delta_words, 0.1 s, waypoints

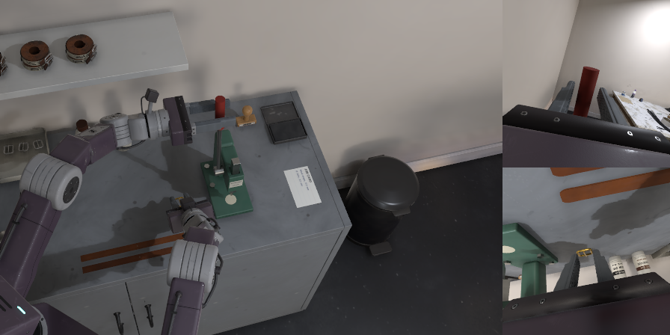R -65 1420 746, -27 64 72, -94 -1 -35, 27. L 46 1117 826, 97 0 26, 26 -11 -96, 45. Camera 1484, 8 85 52, 100 -9 0

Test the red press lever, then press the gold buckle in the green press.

R right 34 up 3 near 9 tipaway 1 ccw 3 close 5 L right 0 tipaway 0
